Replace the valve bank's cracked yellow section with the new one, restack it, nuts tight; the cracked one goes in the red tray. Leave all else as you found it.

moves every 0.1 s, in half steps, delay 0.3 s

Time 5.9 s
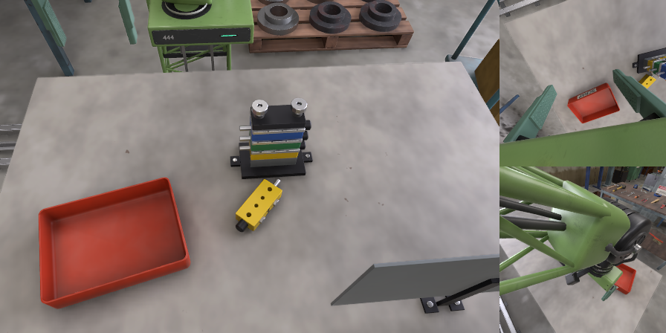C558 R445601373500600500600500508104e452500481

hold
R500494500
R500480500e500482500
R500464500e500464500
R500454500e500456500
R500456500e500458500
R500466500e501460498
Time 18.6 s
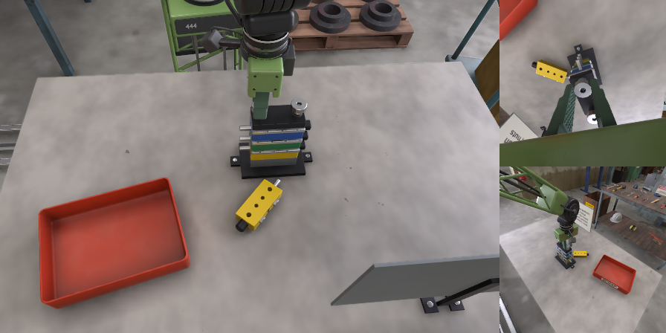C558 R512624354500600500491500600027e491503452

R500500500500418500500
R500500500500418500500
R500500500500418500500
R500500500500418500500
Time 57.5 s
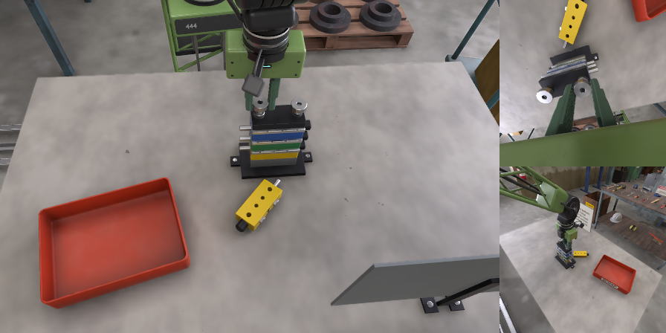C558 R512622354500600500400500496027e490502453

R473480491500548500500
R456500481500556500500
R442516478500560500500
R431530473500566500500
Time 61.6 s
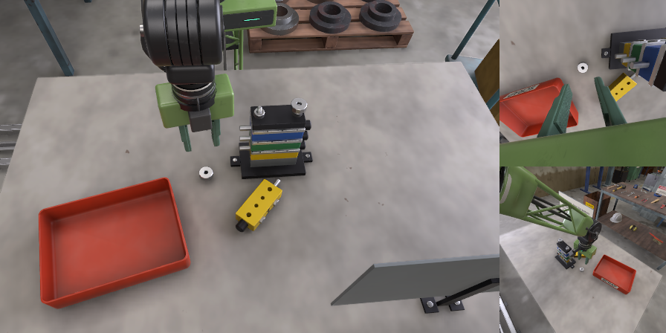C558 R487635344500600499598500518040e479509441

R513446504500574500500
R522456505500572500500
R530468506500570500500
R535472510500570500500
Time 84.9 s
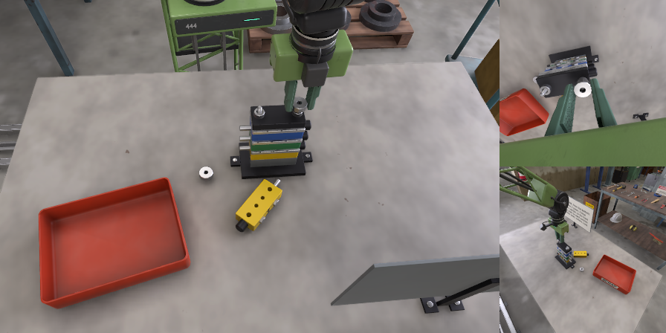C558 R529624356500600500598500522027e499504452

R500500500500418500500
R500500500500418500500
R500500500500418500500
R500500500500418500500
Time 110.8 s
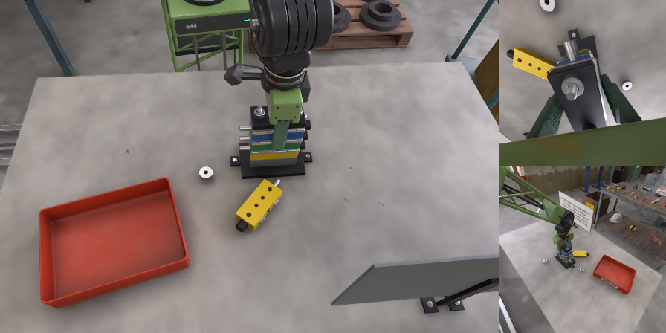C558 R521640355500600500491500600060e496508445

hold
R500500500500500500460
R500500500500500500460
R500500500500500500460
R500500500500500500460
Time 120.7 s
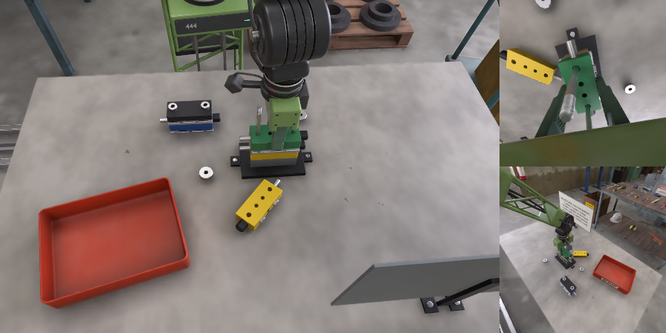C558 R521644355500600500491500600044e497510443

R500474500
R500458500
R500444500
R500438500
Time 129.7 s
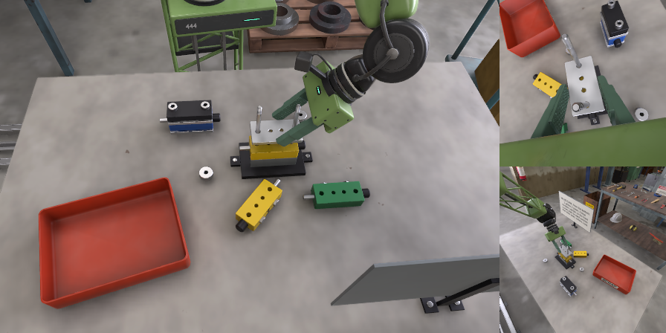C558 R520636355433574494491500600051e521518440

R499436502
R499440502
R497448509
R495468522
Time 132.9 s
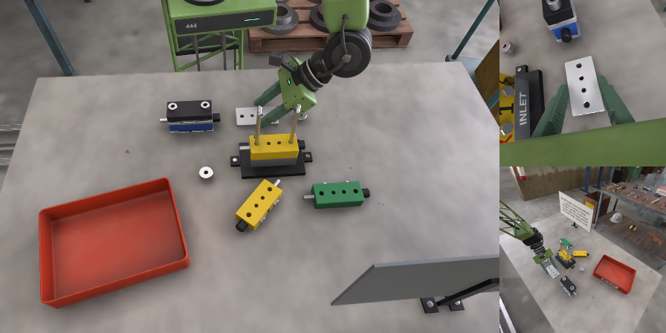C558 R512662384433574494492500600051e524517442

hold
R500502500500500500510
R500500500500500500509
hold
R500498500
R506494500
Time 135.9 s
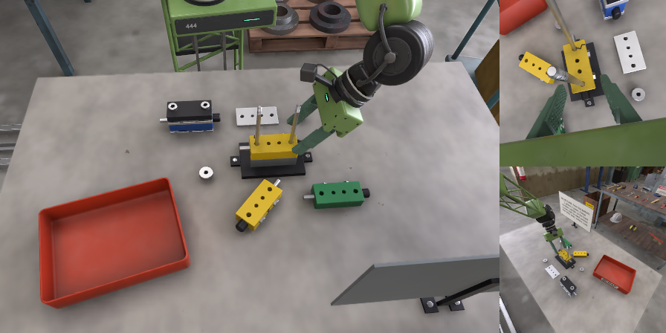C558 R529647356445584496492500600060e523519439

R490514499
R496506501
hold
hold
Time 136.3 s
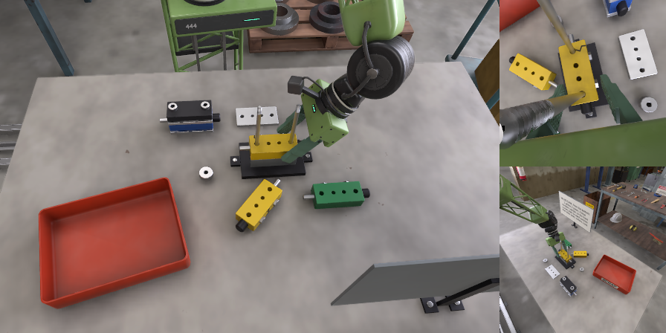C558 R525653356445584495492500600060e522521436

hold
R500500500500500500460
R500500500500500500460
R500500500500500500460
R500500500500500500460
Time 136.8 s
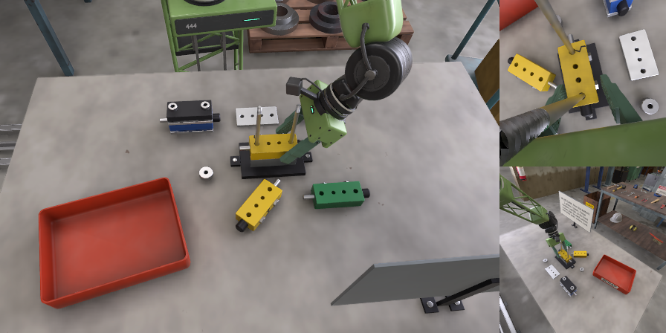C558 R524653356445584495492500600060e521522435

R500500500500500500490
R500500500500500500490
R500500500500500500490
hold
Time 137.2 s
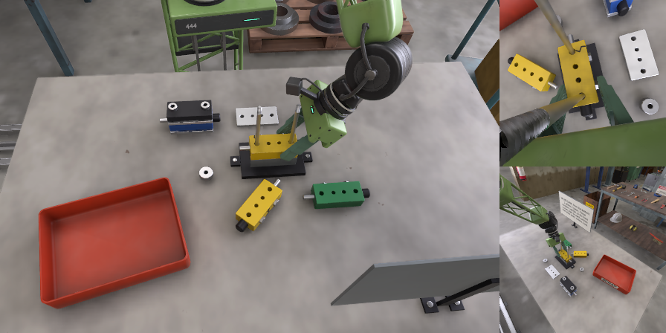C558 R524653356445584495492500600049e521522435

R500496500
R500490500
R500474500
R500456500
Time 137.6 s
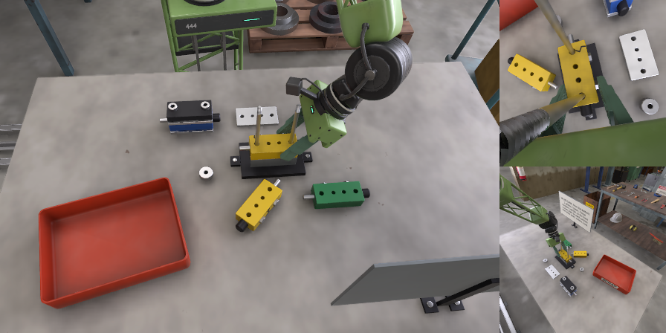C558 R524653356445584495492500600048e521522435

R502440501
R502434501
R500432500
R500434500
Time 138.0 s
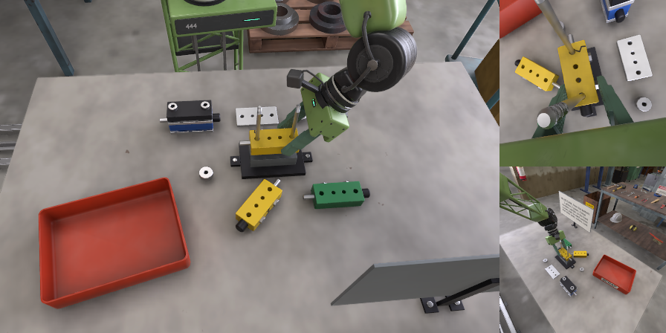C558 R524647356446584496492500600048e520520437

R499432502
R500432500
R500434500
R500434500
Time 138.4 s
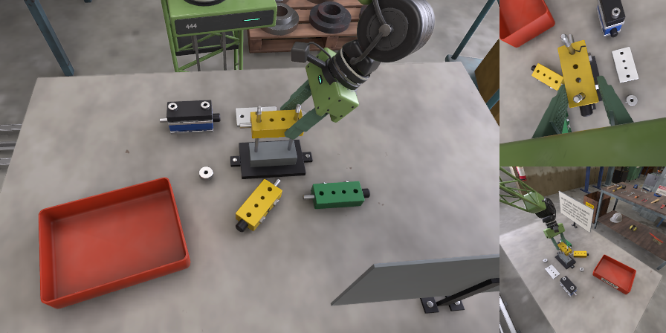C558 R524633356446584496492500600048e517514443

R498436499
R495438496
R484452491500502500500
R471472480500504500500
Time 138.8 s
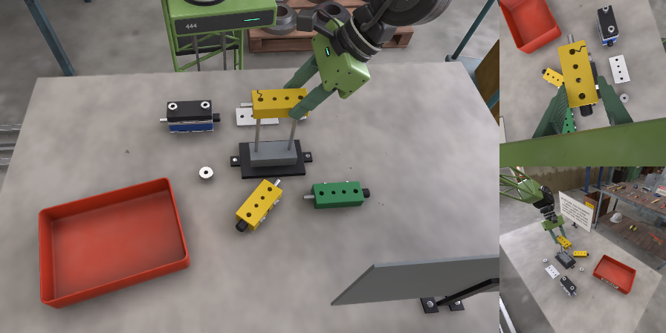C558 R524619356446584496492500600048e515510449

R450488466499506502500
R430500456499506502500
R417508447499506502500
R410510442499506502500
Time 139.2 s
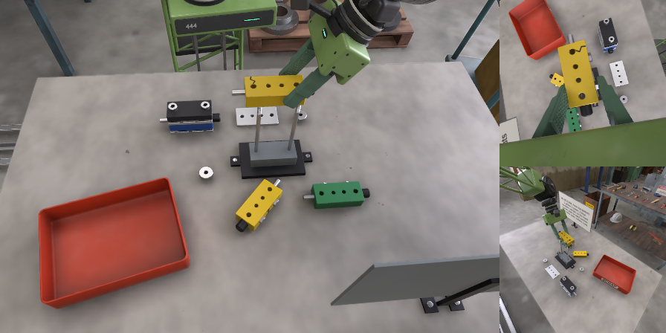C558 R520611353446584497494500600048e511508451

R406510439499508502500
R406508439499508502500
R405510439499506502500
R406510439499506502500
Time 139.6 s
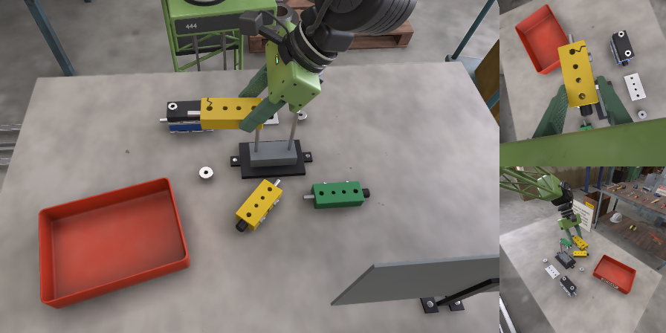C558 R502613341446584499499500600048e504511443

R405510439499508502500
R405510437499508502500
R406510439499506502500
R408512442499506502500
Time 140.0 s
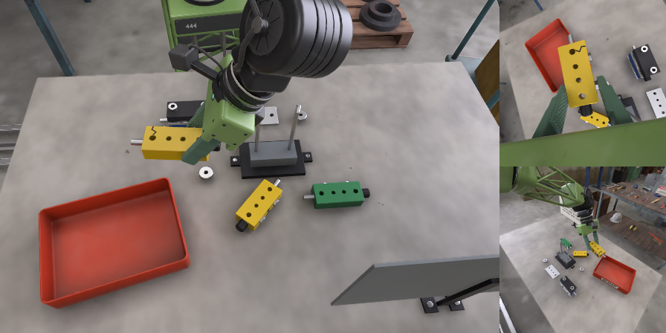C558 R481616328446584502504500600048e495517432

R415526444499508502500
R427542453499508502500
R446560465499506502500
R465578478499506502500
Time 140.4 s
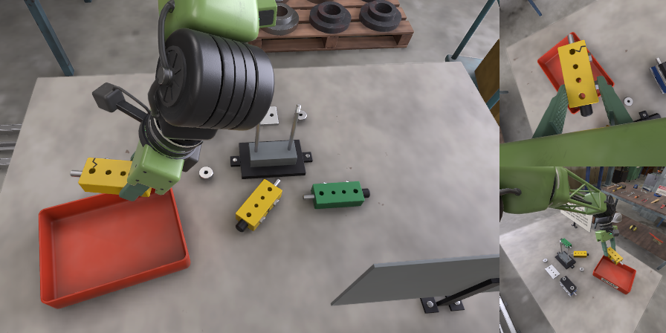C558 R461619314446584506510500600048e485525421

R483584488499506502500
R493580496499506502500
R500560500
R504538501500502500500
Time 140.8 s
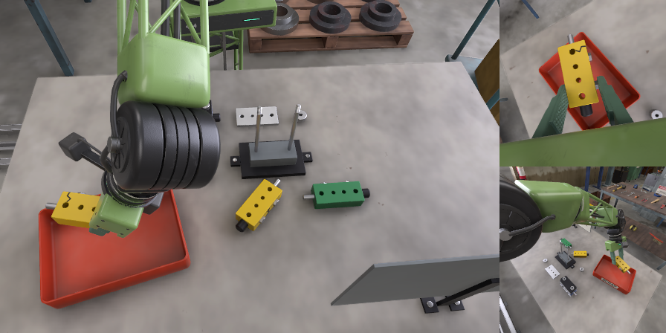C558 R450634308446584508515500599048e479535410

R504520501
hold
hold
hold
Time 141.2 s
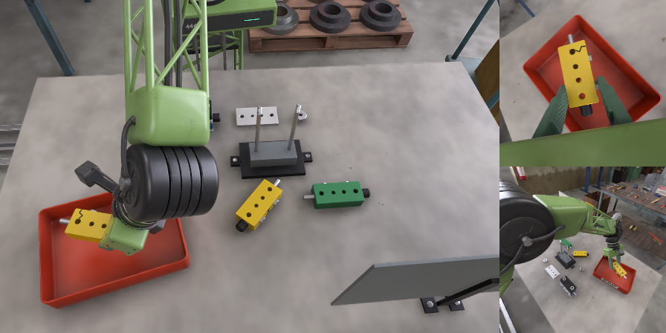C558 R450646307447584509518500598048e479541405

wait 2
R500506500
R500516500501500503500
R500528500
R502536501499500502500
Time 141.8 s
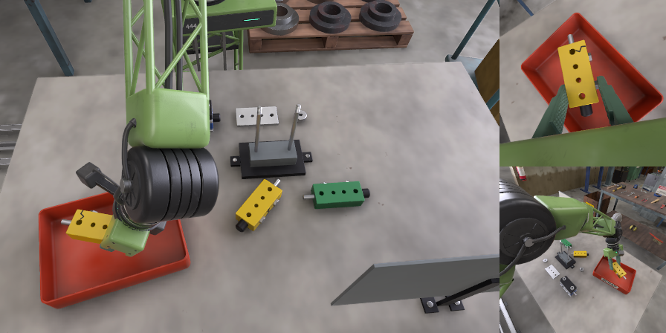C558 R450647307447584509518500598048e479541404

R500538500
R500536500
R500530500
R502522501
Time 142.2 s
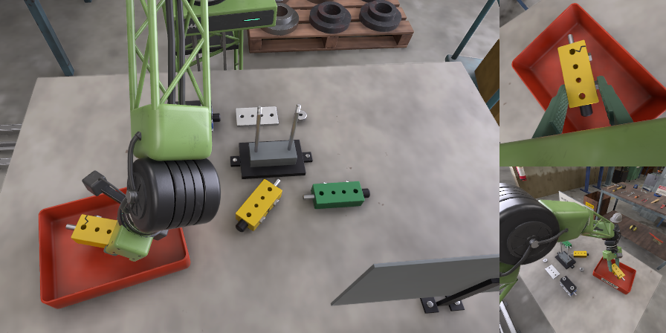C558 R450653307446584510518500598048e479544402

R502512501
R500508500
hold
hold
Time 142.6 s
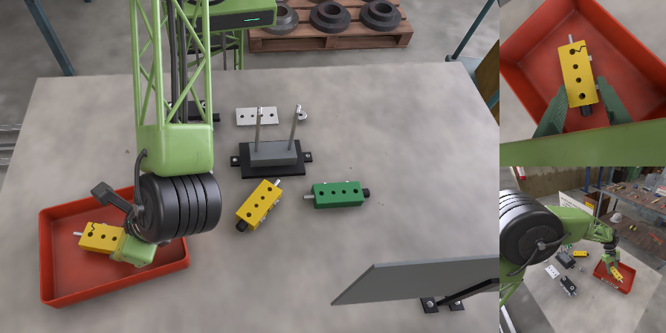C558 R450660307446584510518500598048e479547400

R500502500500500500510
R500500500
hold
R500498500
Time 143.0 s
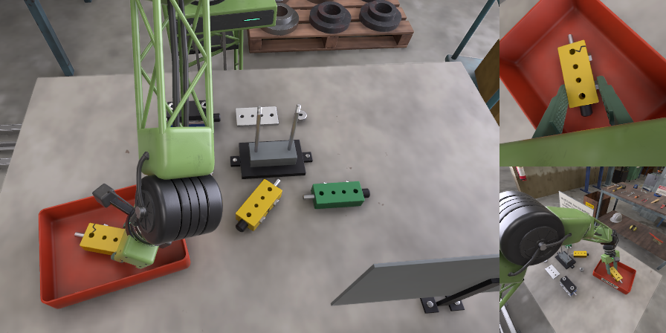C558 R450661307446584510518500598048e479548399

R504494499
R511486499
R520470496
R525458496500502500500
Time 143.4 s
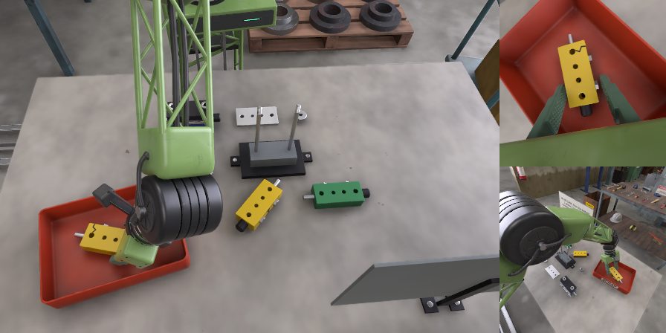C558 R450661307446584510518500598059e479548399

R521456501500514500500
R515458505500528500500
R520456511500546500500
R532454517500562500500
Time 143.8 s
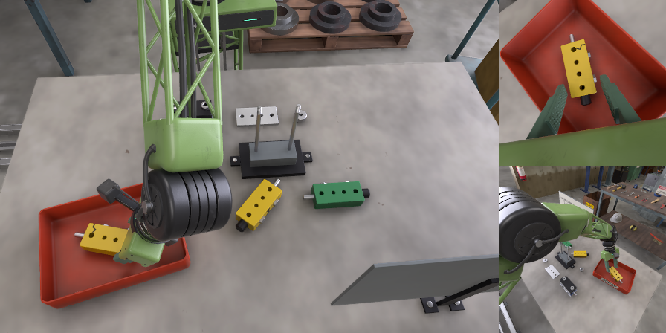C558 R454655307446584510518500598059e481546401

R553464524500572500500
R571480528500576500500
R588492534503576499500
R596498534503576499500
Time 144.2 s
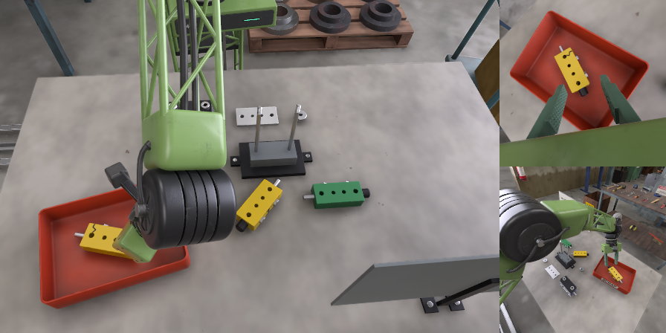C558 R459646309452584526548501588059e482548399

R601500532500578500500
R602502530500578500500
R602502528501578498500
R601502525501578498500
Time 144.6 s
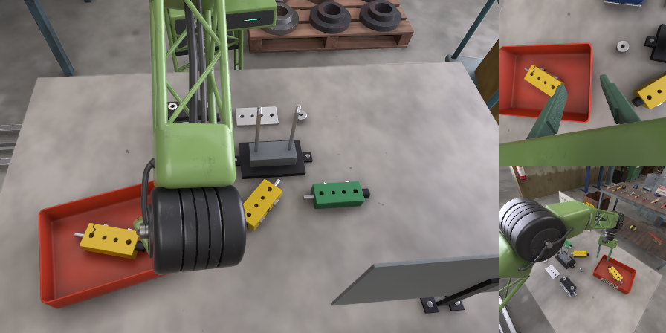C558 R476643316473584547587500548059e484554395

R592506522501574498500
R577516515501570498500
R556528508501564498500
R535536503499554497500
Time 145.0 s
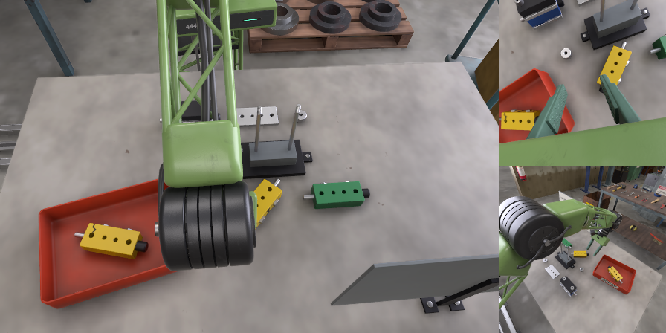C558 R498643322503584554600501493059e486552396

R517532499499540497500
R507522498500524500500
R503512499500512500500
hold
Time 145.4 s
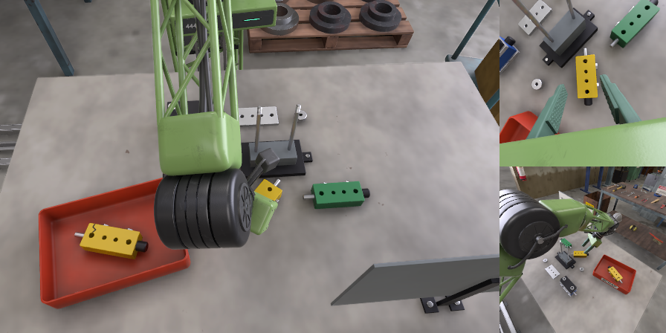C558 R511648324527584547586501450059e484548399

hold
hold
R502508501
R502518501
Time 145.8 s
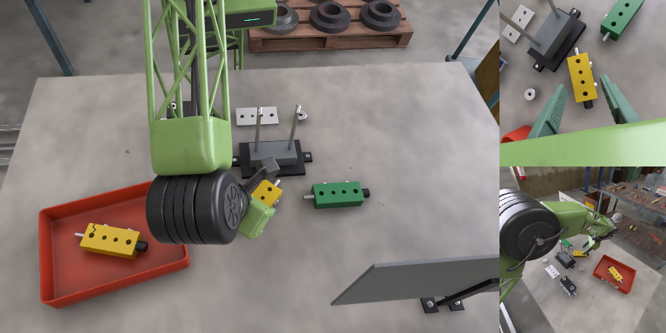C558 R512651324533584544580500440059e483548400

R500532500
R498540499
R500540500
R500534500
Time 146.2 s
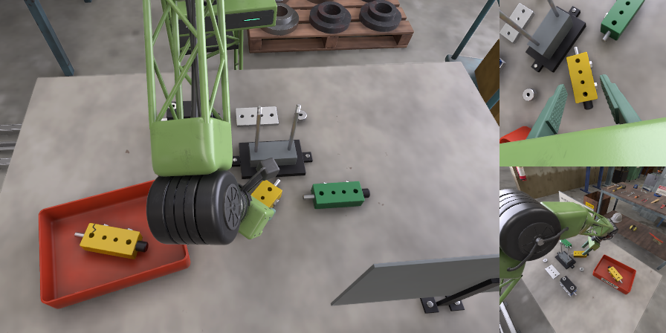C558 R512653324533584544580500440059e483548399

R500522500
R500514500
hold
R500502500
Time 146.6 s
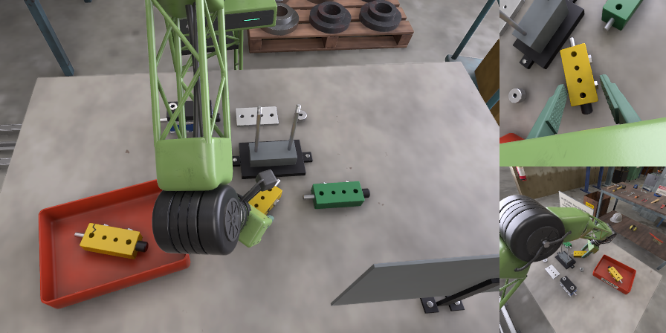C558 R512661324533584544580500440059e483552397

hold
hold
R500500500498500499460
R500500500498500499460
R500498500500500500460
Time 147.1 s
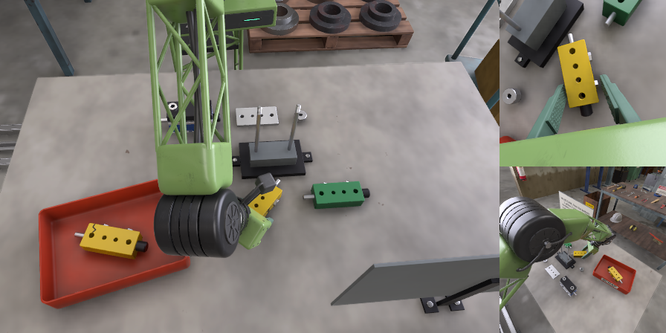C558 R512663324533584544580500440059e483552396

R500500500500500500490
R500500500500500500490
R500500500500500500490
R501496496
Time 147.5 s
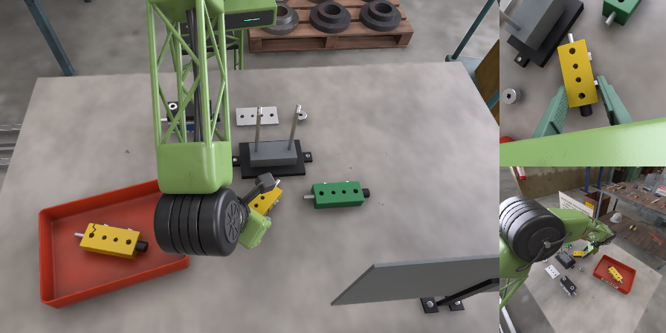C558 R512663324533584543580500440049e483552396

R501492492
R501482484
R503472473
R501466471
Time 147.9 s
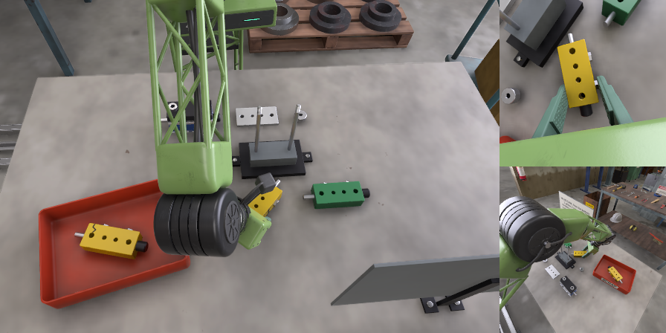C558 R512663323533584543580500440048e483552396

R499466483
R499456496502492501500
R501442504502482501500
R499426508501468498500
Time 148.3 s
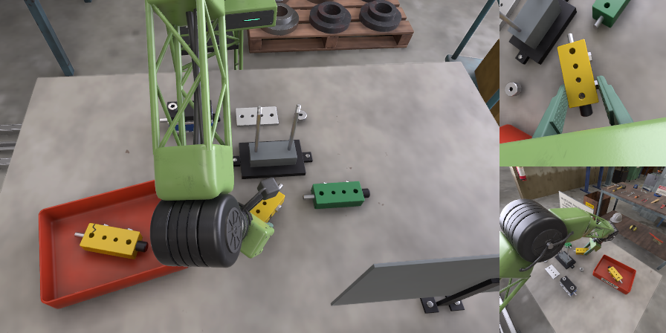C558 R512657318532584543580500440048e483554395

R495410515501450498500
R494402517502438501500
R499400516502434501500
R497402516502432501500
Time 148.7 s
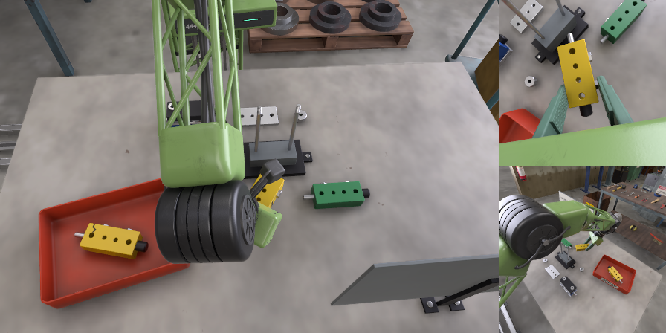C558 R512644319524584548590500456048e485552397

R496408518502432501500
R501418523502432501500
R503428528502432501500
R508440534502432501500
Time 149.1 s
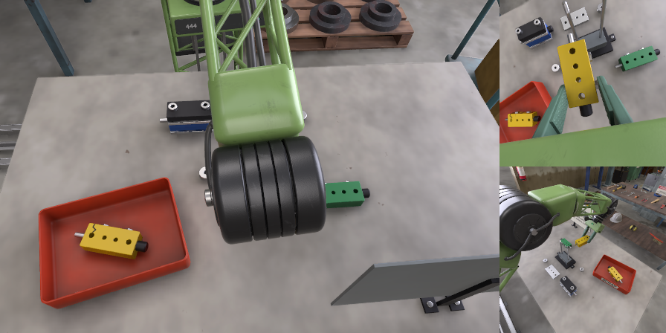C558 R511624323498584554600500504048e493549400

R512454540502434501500
R516464546502434501500
R520474549500432500500
R524486554499432502500
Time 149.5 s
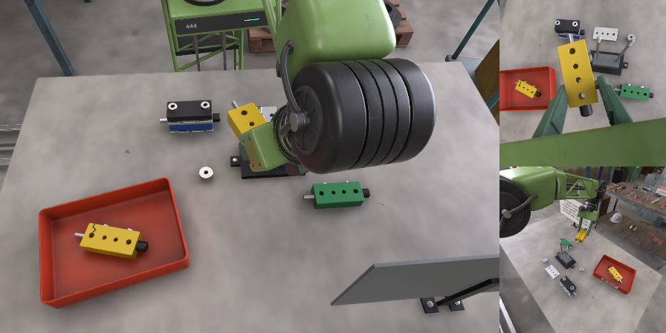C558 R512610329472584546586500552048e501540409

R527496559501432503500
R530502563502432501500
R533506564502434501500
R531506559500440500500
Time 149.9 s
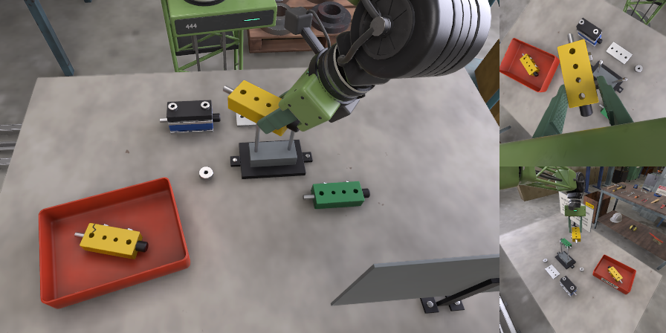C558 R516607340453584527550501586048e509525426

R528512547499448502500
R518522534499464502500
R513532519502480501500
R506534508502492501500
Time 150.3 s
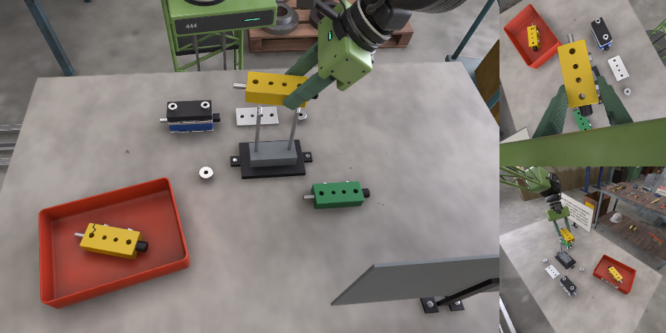C558 R522609352446584502505501600048e512511445

R503528503
R501514503
hold
hold
